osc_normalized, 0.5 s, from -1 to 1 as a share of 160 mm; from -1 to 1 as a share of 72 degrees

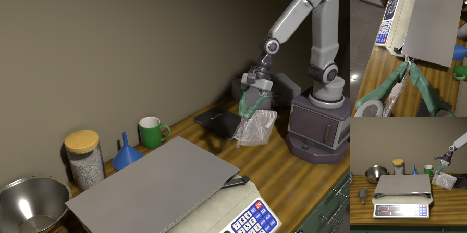R 393 -89 299, 46 1 -89, 2 -100 0, 2. Camera 1148 411 844, -57 -63 -52, -72 69 -4

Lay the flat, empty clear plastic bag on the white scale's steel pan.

[0.000, 0.000, 0.000, 0.000, 0.000, 0.000, 0.92]
